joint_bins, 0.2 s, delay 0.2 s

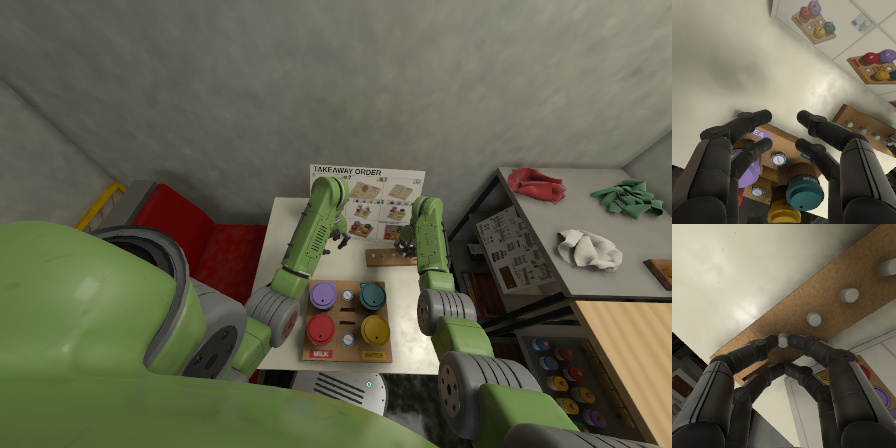R joints -11 27 14 52 143 113 78, 592 -98 36, 0 0 -100, 24 97 0, 7, tips 18 -12 146, 18 11 146, -18 5 145, -18 -5 145. L joints -5 -23 69 66 119 149 -101, 457 163 155, -1 0 -100, 70 -71 0, 27, tips 19 21 146, 18 -21 146, -18 -21 146, -18 22 146. Torso joints 730. Base. Camera 103 24 816, 54 19 -82, 33 -95 0

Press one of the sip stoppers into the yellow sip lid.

128 129 128 127 128 128 128 0 128 128 128 128 128 128 128 128 128 128 128 128 128 129 128 128 128 128 128 20 128 121 126 128 138 124 128 138 124 128 118 124 128 128 128 128
